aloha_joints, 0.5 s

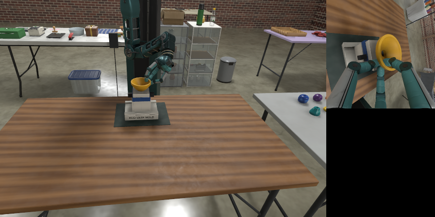R joints -71 -5 128 -33 -93 143, 320 182 179, 60 -48 -64, -29 -88 38, 8, tips 0 -12 151, 12 7 152, -9 5 151. Torso joints 732. Base. Camera 1224 478 623, -82 -19 -54, -26 96 5
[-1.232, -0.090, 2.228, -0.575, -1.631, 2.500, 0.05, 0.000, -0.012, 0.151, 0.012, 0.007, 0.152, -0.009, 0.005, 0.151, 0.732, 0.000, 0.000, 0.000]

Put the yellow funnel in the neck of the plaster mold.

[-1.234, -0.101, 2.209, -0.576, -1.605, 2.517, 0.00, 0.002, -0.003, 0.146, -0.010, -0.008, 0.135, 0.006, 0.004, 0.143, 0.732, 0.000, 0.000, 0.001]
